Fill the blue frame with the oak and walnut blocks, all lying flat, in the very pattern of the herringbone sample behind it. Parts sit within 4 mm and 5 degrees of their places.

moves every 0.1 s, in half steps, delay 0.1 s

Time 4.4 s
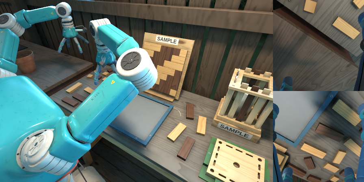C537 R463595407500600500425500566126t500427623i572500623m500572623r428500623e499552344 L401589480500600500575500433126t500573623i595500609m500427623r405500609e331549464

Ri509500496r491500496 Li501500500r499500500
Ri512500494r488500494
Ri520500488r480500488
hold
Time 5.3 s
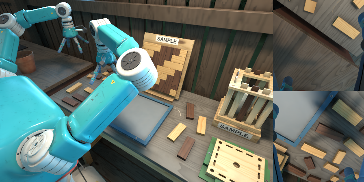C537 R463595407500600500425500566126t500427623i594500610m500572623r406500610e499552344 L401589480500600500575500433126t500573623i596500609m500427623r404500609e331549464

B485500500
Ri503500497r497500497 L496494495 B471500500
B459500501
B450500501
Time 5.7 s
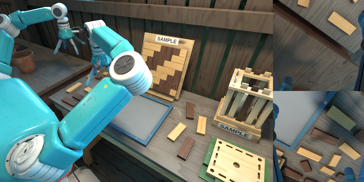C537 R455595398500600500425500566126t500427623i594500610m500572623r406500610e491552335 L393589471500600500575500433126t500573623i596500609m500427623r404500609e323548455

Ri502500498r498500498 B444500501
B442500502
B443500502
B449500502
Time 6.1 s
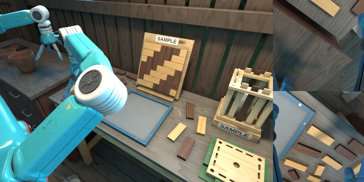C537 R440595381500600500425500566126t500427623i594500611m500572623r406500611e479552321 L378589455500600500575500434126t500573623i596500609m500427623r404500609e311549441

B458500502
B470500502
R502498501 B485500502
B497500499
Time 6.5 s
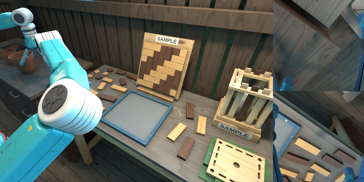C537 R429595370500600500425500566126t500427623i594500611m500572623r406500611e466552308 L367589443500600500575500434126t500573623i596500609m500427623r404500609e299549428

Ri502500498r498500498 B503500491
B506500480
R498496496 B509499467
L501496496 B513498458
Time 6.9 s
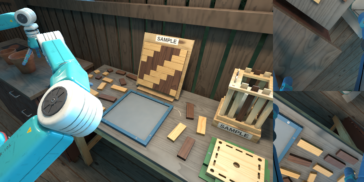C537 R432595369500600500427500569126t500427623i593500612m500572623r407500611e466552306 L373589444500600500573500431126t500573623i596500609m500427623r404500609e301549429

R503500500i502500498r498500498 B516497452
L503500502 B518495446
R501498498 B520493444
Ri504500496r498500498 B522491447
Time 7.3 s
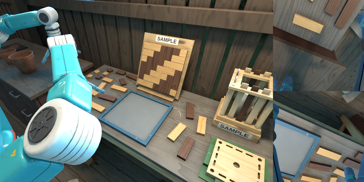C537 R448595356500600500444500583126t500427623i592500612m500572623r408500612e469552287 L406589443500600500556500417126t500573623i596500609m500427623r404500609e335549444

L503498500 B524489449
Rr498500498 B525487447
B527484445
B528482444
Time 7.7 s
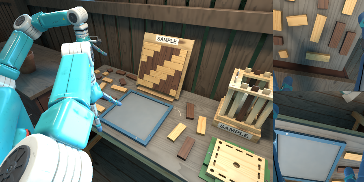C537 R462595343500600500461500592126t500427623i592500612m500572623r409500613e469553274 L438589436500600500539500408126t500573623i596500609m500427623r404500609e363548451

B529480443
Rr496500497 B528478444
B528475446
B526473450
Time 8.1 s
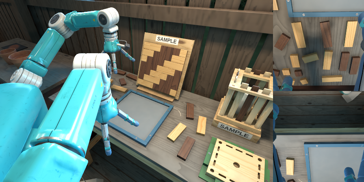C537 R476595325500600500484500599126t500427623i592500612m500572623r409500613e466553256 L474589421500600500516500401126t500573623i596500609m500427623r404500609e405548453

Rr497500497 B524471456
Rr497500497 B522469462
Rr497500497 B520467469
Rr498500498 B517465475
